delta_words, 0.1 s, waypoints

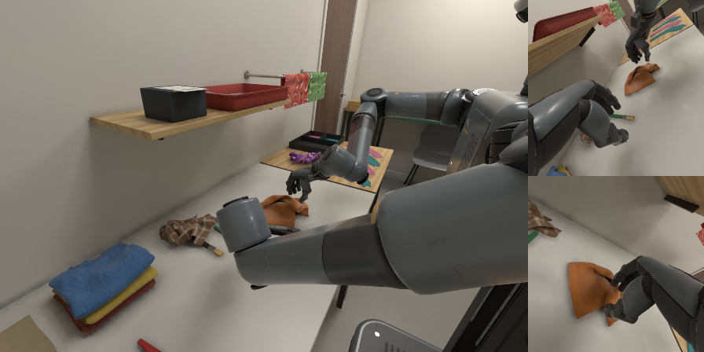R 125 419 717, -7 99 13, -53 -15 84, 35, tips 17 22 123, 26 73 124, 6 74 124, -15 75 121. L -21 387 458, -2 96 27, 5 27 -96, 41, tips 17 -18 124, 26 -76 124, 6 -76 125, -15 -76 121. Base. Camera 1317, 1 43 90, 100 -2 0

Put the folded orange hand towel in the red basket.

R left 3 down 18 near 5 cw 3 open 5t500497500i500502500m500502500r500500500 L right 0 tipaway 0 open 1t500500500i500500500m500499500r499498500 B500500500
